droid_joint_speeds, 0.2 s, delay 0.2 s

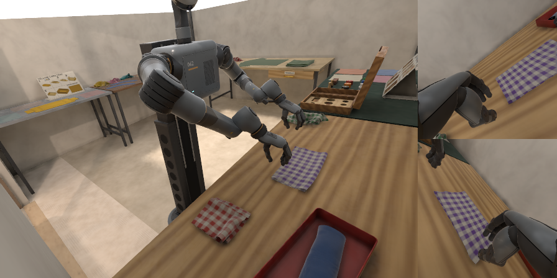R joints 77 56 -112 121 11 -47 100, 493 -30 887, 6 3 -100, 91 42 6, 29, tips 17 24 124, 26 69 124, 6 69 125, -15 69 121. L joints -14 56 -25 133 5 -58 57, 459 256 900, 13 -1 -99, -99 -3 -13, 28, tips 17 -24 124, 26 -69 125, 6 -69 124, -15 -69 121. Torso joints 705. Base. Camera 749 -716 1379, -58 66 -47, 78 61 -11

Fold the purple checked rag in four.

[0.27, -0.16, -0.12, -0.31, 0.33, 0.68, -0.56, 0.70, 0.000, 0.000, 0.000, 0.000, 0.000, 0.000, 0.000, 0.000, 0.000, 0.000, 0.000, 0.000, -0.20, 0.10, 0.27, 0.08, 0.08, 0.04, 0.02, 0.71, 0.000, 0.000, 0.000, 0.000, 0.000, 0.000, 0.000, 0.000, 0.000, 0.000, 0.000, 0.000, 0.001, 0.000, 0.000, 0.00]
